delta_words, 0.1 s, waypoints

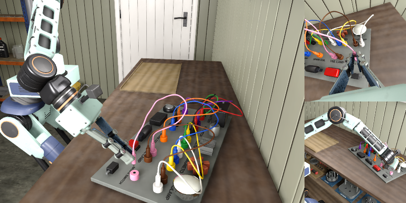R -62 358 487, 69 72 -7, -11 1 -99, 10. Base. Camera 446, 0 40 91, 100 0 0

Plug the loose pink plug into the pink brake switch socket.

R down 3 tipaway 0 close 10 B501499500
